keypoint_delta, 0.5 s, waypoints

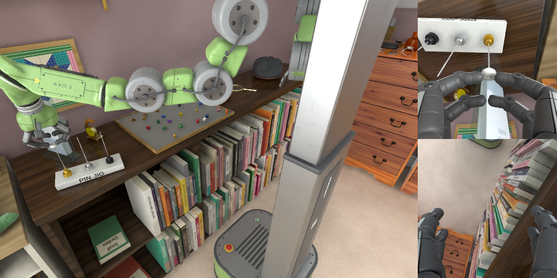R 469 463 1226, 0 100 0, -93 0 37, 126, tips 18 -74 147, 18 74 147, -18 74 147, -18 -74 147. L -511 393 604, -17 93 31, -87 0 -48, 14, tips 18 17 131, 18 -14 131, -18 -9 129, -18 9 129. Base. Camera 549, -2 55 83, 100 3 0

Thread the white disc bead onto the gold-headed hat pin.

R500500500500500500500500500 L514591478485470555459470541t500497498i500504498m500500500r500500500 B501499500
